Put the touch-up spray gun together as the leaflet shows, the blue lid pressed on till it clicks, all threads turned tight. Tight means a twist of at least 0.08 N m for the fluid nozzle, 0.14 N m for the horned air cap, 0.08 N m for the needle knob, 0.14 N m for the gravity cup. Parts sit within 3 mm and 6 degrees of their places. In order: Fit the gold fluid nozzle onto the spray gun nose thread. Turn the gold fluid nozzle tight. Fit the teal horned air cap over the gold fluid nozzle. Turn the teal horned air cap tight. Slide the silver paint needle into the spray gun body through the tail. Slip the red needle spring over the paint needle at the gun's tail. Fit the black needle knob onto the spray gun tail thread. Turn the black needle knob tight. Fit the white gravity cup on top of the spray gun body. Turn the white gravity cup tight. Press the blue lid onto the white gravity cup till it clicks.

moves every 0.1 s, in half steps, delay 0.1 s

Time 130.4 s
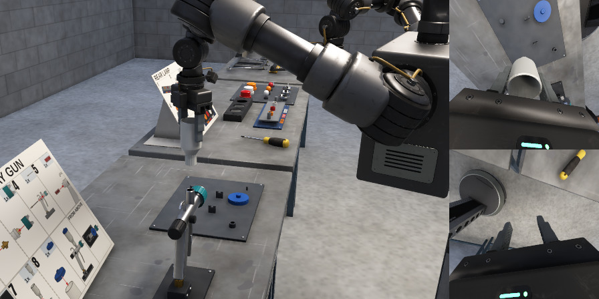C521 R584597631500600500470500595052e640521653 L479600531499600501576501435053e489513468

L503458382499418497500e506464385
L505458382498418499500e516464387
L505460382498418499500e521474386
L507464383498418499500e526476388
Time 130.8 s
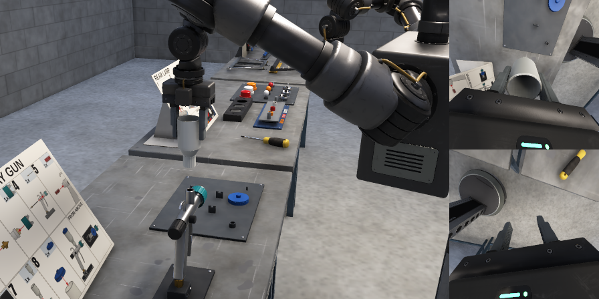C521 R584597631500600500470500595052e640521653 L480591506499600501599501489053e492506443

L507470383499418497500e533480388
L509476384499420497500e535494389
L511482391499426497500e534506397
L511486408498438499500e537498418
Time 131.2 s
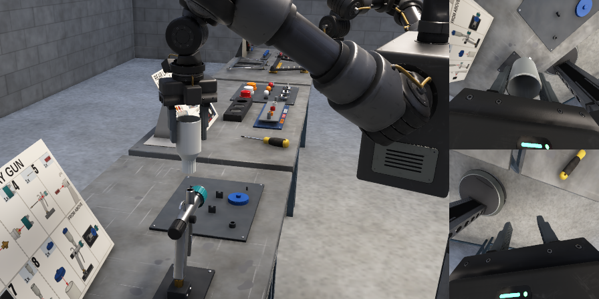C521 R584597631500600500470500595052e640521653 L482585482500600501589500546053e499505420

L508490433498454499500e532494443
L506494462498472499500e519498466
L502498484498486499500
L500500496
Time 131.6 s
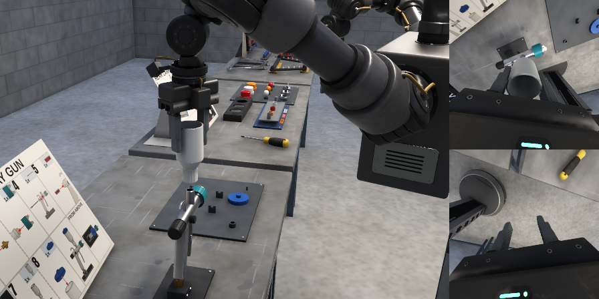C521 R584597631500600500470500595052e640521653 L483583469500600500571500570053e504504411

hold
hold
L500504500
L500510500
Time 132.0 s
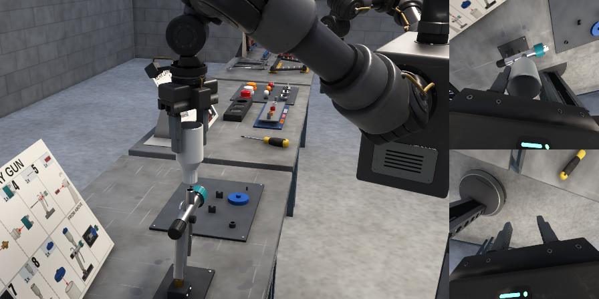C521 R584597631500600500470500595052e640521653 L483583469500600500570500571053e503504411

L500518500500496500500
L500520500500488500500
L500518500500476500500
L500512500502464501500
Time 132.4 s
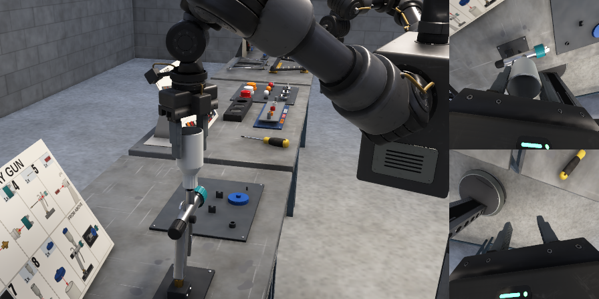C521 R584597631500600500470500595052e640521653 L483587469500600500566500575053e502506411

L500508500502458501500
L502508501500458500500
L502508501500468500500e499498504
L500506500500482500500
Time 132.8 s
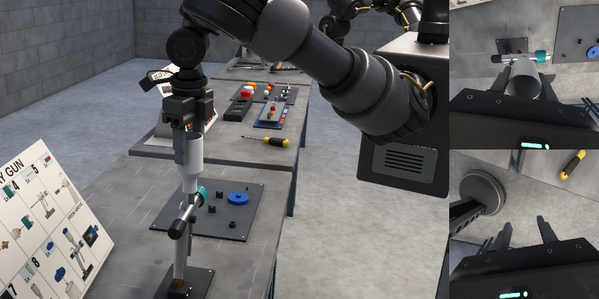C521 R584597631500600500470500595052e640521653 L483589469500600500541500591053e501508411

L500504500500492500500
L500504500500500500500
L500504500500512500500
L500504500500528500500
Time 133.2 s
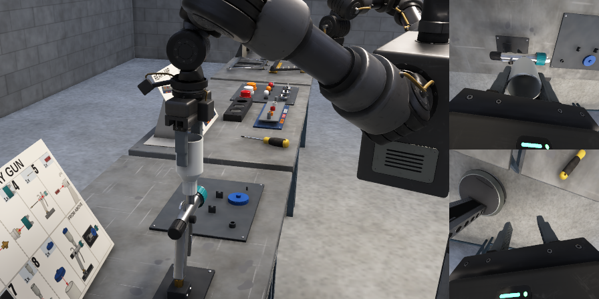C521 R584597631500600500470500595052e640521653 L483589469500600500537500593054e501508411

L500504500500564500500
L500504500500598500500e502500501
L500504500500616500500
L500504500500618500500e501496503
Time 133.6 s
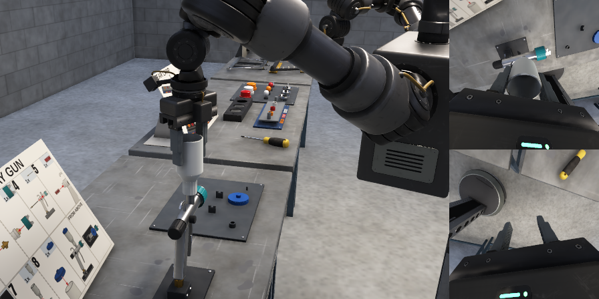C521 R584597631500600500470500595052e640521653 L483589469500600500579500562053e501508411

L500504500500620500500
L500504500500622500500
L498504499500618500500e501496503
L498504499500620500500
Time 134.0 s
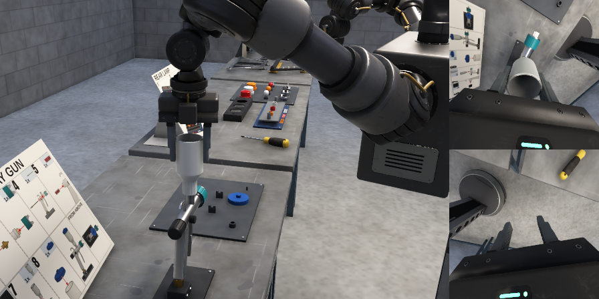C521 R584597631500600500470500595052e640521653 L483589469500600500598500480053e502507411

L498504499500620500500
L498504499500620500500e504496501
L498504499500620500500
L498504499500620500500
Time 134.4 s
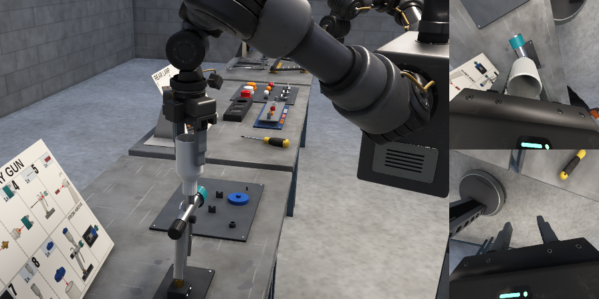C521 R584597631500600500470500595052e640521653 L483589469500600500558500418053e502506412

L498504499500618500500e502496501
L500504500500618500500
L500504500500618500500
L500504500500620500500e502496501
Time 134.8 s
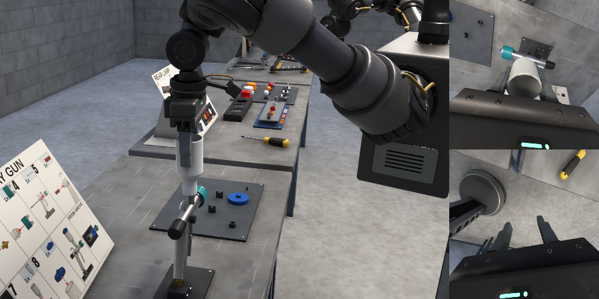C521 R584597631500600500470500595052e640521653 L483590469500600500465500406053e502505412

L500504500500620500500
L500502500500620500500e502494501
L500502500501618498500e494508498
L500502500500618500500
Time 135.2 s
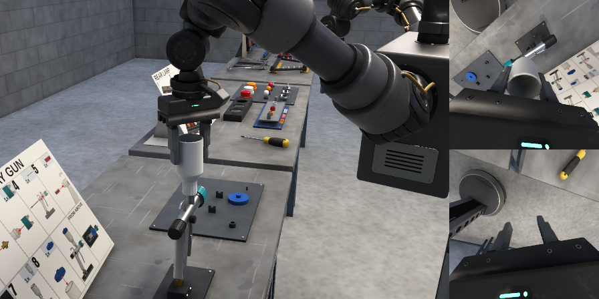C521 R584597631500600500470500595052e640521653 L483590469500600500410500457053e503504412

L500502500500616500500
L500502500501618498500
L500502500501618498500
L500502500501616498500e502498501
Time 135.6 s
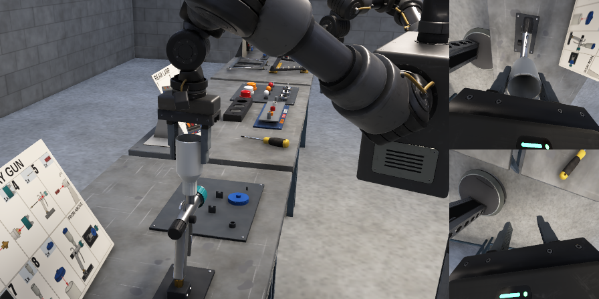C521 R584597631500600500470500595052e640521653 L483590469500600500414500550053e502506412

L500502500501618498500
L500502500500610500500
L500502500500570500500
L500502500501526498500
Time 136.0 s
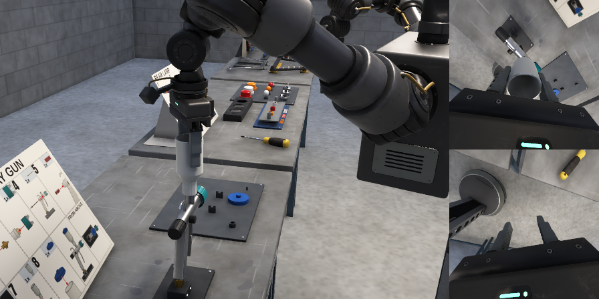C521 R584597631500600500470500595052e640521653 L483590469500600500476500597053e502506412

hold
hold
L500502500500498500512
hold
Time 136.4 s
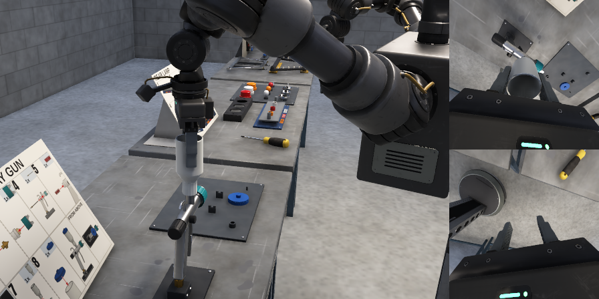C521 R584597631500600500470500595052e640521653 L483590469499600500481500598054e502506412

hold
hold
L500500500500492500500
L500500500500450500500e502496501
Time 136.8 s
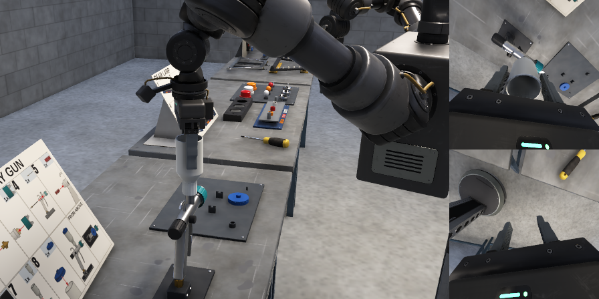C521 R584597631500600500470500595052e640521653 L483590469500600500479500598065e502506412

L500500500500404500500
L500498500500382500500
L500500500500380500500e499502497
L501500498500378500500
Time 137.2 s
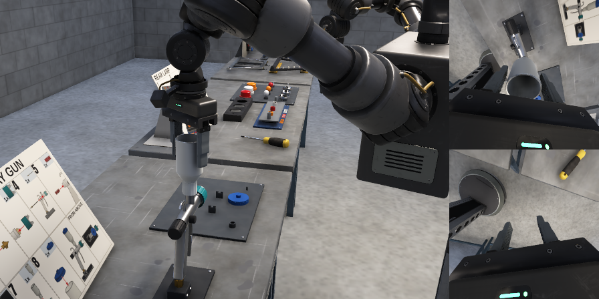C521 R584597631500600500470500595052e640521653 L483590469500600500423500563065e502506412

L501500498500378500500e501500498
L502500501500376500500
L500500500500380500500
L500500500500380500500e499504497
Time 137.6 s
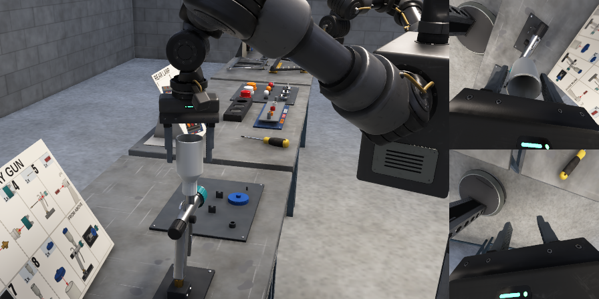C521 R584597631500600500470500595052e640521653 L483590469500600500402500479065e502506412

L500500500500378500500
L500498500500378500500
L500498500500378500500e498500499
L500500500499378502500
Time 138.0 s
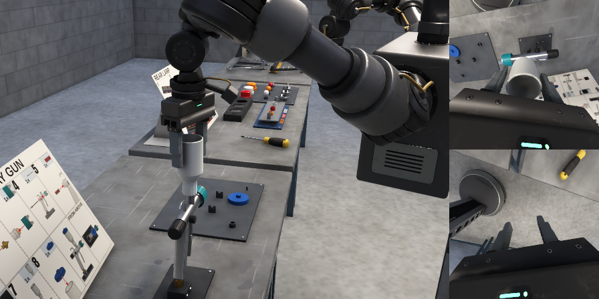C521 R584597631500600500470500595052e640521653 L483590469500600500466500406065e501508411

L500500500499378502500
L500500500500378500500e501504498
L500500500500380500500
L500500500500378500500e500500500
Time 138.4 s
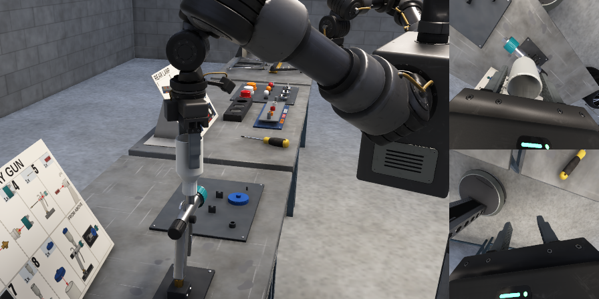C521 R584597631500600500470500595052e640521653 L483590469500600500552500415065e501508411

L500500500500378500500
L500500500500380500500
L500500500500386500492e499502497
L500500500500426500500
